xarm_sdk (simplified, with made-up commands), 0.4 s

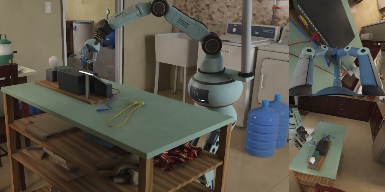R 598 -426 163, 66 6 -75, 45 -83 33, 8, tips 0 -13 133, 8 5 130, -11 8 133. Base. Camera 1652 1353 565, -63 -73 -28, -76 65 3
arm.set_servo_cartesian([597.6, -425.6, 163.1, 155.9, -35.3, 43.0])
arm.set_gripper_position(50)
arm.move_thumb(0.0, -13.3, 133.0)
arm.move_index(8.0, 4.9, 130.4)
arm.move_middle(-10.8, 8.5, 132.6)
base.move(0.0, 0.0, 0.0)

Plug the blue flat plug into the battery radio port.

arm.set_servo_cartesian([612.2, -423.9, 148.8, 146.3, -43.8, 49.5])
arm.set_gripper_position(0)
arm.move_thumb(0.0, -11.2, 131.8)
arm.move_index(8.4, 4.6, 130.9)
arm.move_middle(-9.0, 5.3, 131.0)
